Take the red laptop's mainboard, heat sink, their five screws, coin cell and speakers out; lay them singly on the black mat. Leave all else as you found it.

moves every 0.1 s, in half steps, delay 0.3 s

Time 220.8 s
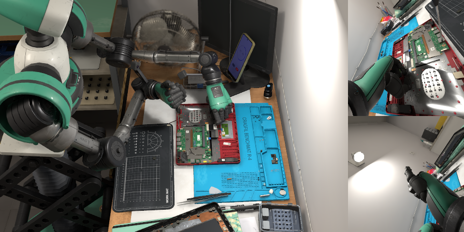C543 R498756558593464496491488401000t554600577i523546556m505544553r488542547l471541543e431775508 L517810571501600498473502596001t518465607i518441608m506457574r490460566l478461560e435769624

R500502504500490500500
R500502502
hold
hold
R500504500500496500500
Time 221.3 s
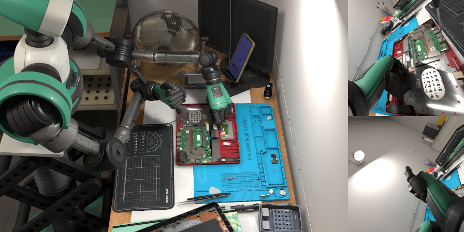C543 R497757559594465503499488401000t554600577i523546556m505544553r488542547l471541543e432776504 L517810571501600498473502596001t518465607i518441608m506457574r490460566l478461560e435769624

R498506500500494500500
R498506502500492500500e505500489 Li500498501
R500504502500494500500
R502504502500494500500
R502504502500494500500
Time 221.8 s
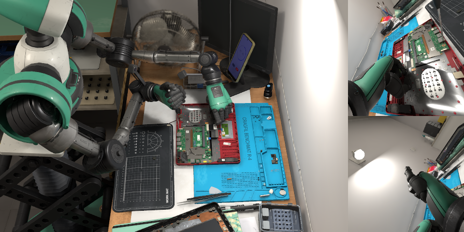C543 R497758560593465506502488401000t554600577i523546556m505544553r488542547l471541543e432776503 L517810571501600498473502596001t518465607i518441608m506457574r490460566l478461560e435769624

R500504502500494500500 Li499499501
R500504500500496500500
Ri500501500m500501500r500501502l500500502
Ri500501499r500501501
hold
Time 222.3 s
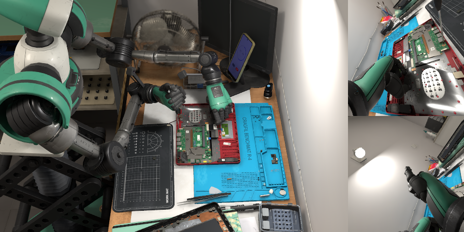C543 R497759560593465511507488401000t554600577i523546556m505544553r488542547l471541543e432776501 L517810571501600498473502596001t518465607i518441608m506457574r490460566l478461560e435769624

Ri500501499r500501500l500501501
Ri500502498m500503499r500502498l499502497
hold
R504502500
R502502502500496498500l500501499
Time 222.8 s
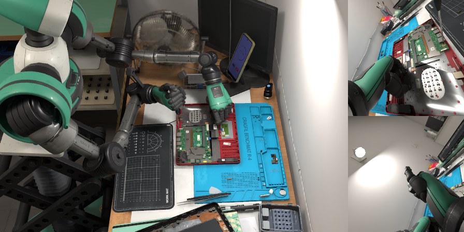C543 R497759560593465512508488401000t554600577i523546556m505544553r488542548l471540545e432776501 L517810571501600498473502596001t518465607i518441608m506457574r490460566l478461560e435769624

R500502504500490498500
R498502504500482500500
R499502506500474500500
R497502506500468498500
R497500506500468498500
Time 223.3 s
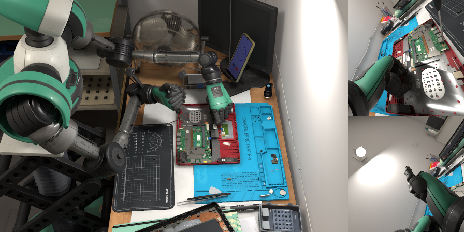C543 R497759561592465516512487402000t554600577i523546556m505544553r488542546l471540544e432777498 L517810571501600498473502596001t518465607i518441608m506457574r490460566l478461560e435769624

R495502507500468500500
R495502509500468500500 Li500499502
R495500507500468500500
R495500507500468498500
R495502507500468498500 Li499499502
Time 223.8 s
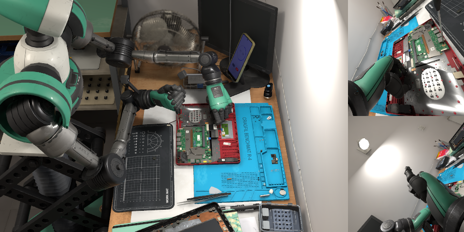C543 R496759563586465537535487407000t554600577i523546556m505544553r488542546l471540544e432778489 L517810571501600498473502596001t518465607i518441608m506457574r490460566l478461560e435769624

R495502507500468500500i500502499m500502499
R494502505500468500500i500501500m500501500r500501502l500500502
R492502505500468500500
R494500505500470500500i500501499r500501501
R496500502502478500500i500501499l500501501
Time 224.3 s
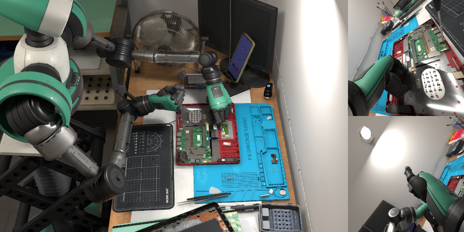C543 R493759566571465561561487422000t554600577i523546556m505544553r488542547l471540544e434776475 L517810571501600498473502596001t518465607i518441608m506457574r490460566l478461560e435769624

R498500500502486498500i500502499m500502499r500502497l500502497 Li500499501
Rl500501497 L498512502
R500502500500498500500
hold
Ri500501500m500501500r500501502l500500502
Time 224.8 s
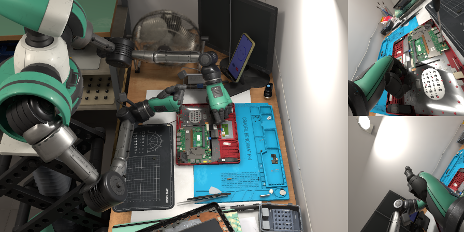C543 R491759567558465573575488435000t554600577i523546556m505544553r488542548l471541545e435773469 L517810571501600498473502596001t518465607i518442608m506457574r490460566l478461560e435769624

R502500500i500501499 Li499499500
hold
R500500500500496500500i501502498m500503499r499502498l499502498
R498502500500490500500m500502499
R496500502500482500500i500502499l500501498 Li499499501
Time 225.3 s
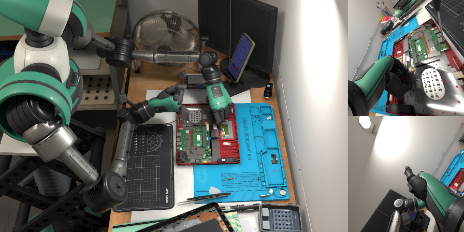C543 R491759567557465574576487436000t554600577i523546556m505544553r488542548l471540545e435773468 L517810571501600498473502596001t518465607i518441608m506457574r490460566l478461560e435769624

R494502503500474500500
R492502501500470500500i500501500m500501500r500501501l500500502
R492502501500468500500r500501502
R492500501500468500500r500501501
R492500501500468500500l500501501
